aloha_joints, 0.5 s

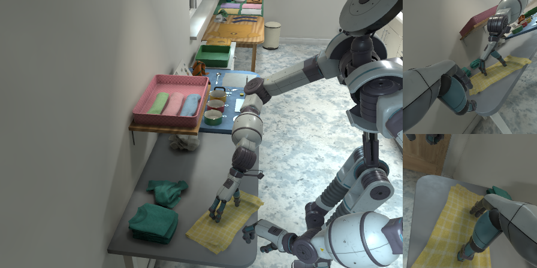R joints 71 18 -99 100 26 -50 51, 520 205 760, 1 1 -100, 64 77 1, 111, tips 21 -8 153, 30 123 155, 6 124 154. L joints 90 102 -127 120 49 13 13, 389 446 864, 30 -22 -93, -80 46 -37, 35, tips 21 -30 153, 29 -85 155, 6 -86 154. Torso joints 536. Base. Camera 456 1285 1892, 13 -82 -56, -99 -15 -1
[1.575, 1.781, -2.218, 2.094, 0.850, 0.230, 0.232, 0.30, 0.021, -0.030, 0.153, 0.029, -0.085, 0.155, 0.006, -0.086, 0.154, 1.239, 0.318, -1.724, 1.747, 0.456, -0.880, 0.883, 0.93, 0.021, -0.008, 0.153, 0.030, 0.123, 0.155, 0.006, 0.124, 0.154, 0.536, 0.000, 0.000, 0.000]

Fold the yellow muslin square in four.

[1.575, 1.782, -2.216, 2.094, 0.849, 0.230, 0.233, 0.30, 0.021, -0.030, 0.153, 0.029, -0.085, 0.155, 0.006, -0.086, 0.154, 1.206, 0.325, -1.698, 1.768, 0.386, -0.948, 0.962, 0.93, 0.022, -0.008, 0.154, 0.030, 0.123, 0.155, 0.006, 0.123, 0.154, 0.535, 0.000, 0.000, 0.000]
